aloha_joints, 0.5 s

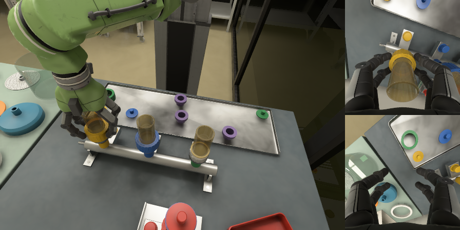R joints 12 -25 69 68 120 147 48, 444 -276 147, 0 0 -100, 50 86 0, 60, tips 19 -37 146, 18 38 146, -18 38 146, -18 -38 146. L joints -31 58 -2 37 142 114 98, 607 -113 138, 0 1 -100, -26 97 1, 47, tips 19 32 147, 18 -31 147, -18 -31 147, -18 30 147. Torso joints 837. Base. Camera 846 106 518, -64 -9 -76, -18 98 4
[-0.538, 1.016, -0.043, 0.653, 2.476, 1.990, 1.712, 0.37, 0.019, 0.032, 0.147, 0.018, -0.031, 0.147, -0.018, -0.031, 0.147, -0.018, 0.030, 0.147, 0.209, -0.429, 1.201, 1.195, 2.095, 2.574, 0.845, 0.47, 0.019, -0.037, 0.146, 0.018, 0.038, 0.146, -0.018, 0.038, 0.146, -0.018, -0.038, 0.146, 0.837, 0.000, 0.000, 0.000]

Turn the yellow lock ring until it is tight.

[-0.534, 0.973, 0.041, 0.609, 2.492, 1.975, 0.610, 0.23, 0.019, 0.019, 0.144, 0.018, -0.013, 0.142, -0.018, -0.012, 0.142, -0.018, 0.012, 0.142, 0.209, -0.430, 1.202, 1.195, 2.095, 2.574, 0.845, 0.47, 0.019, -0.037, 0.146, 0.018, 0.038, 0.146, -0.018, 0.038, 0.146, -0.018, -0.038, 0.146, 0.837, 0.000, 0.000, 0.000]
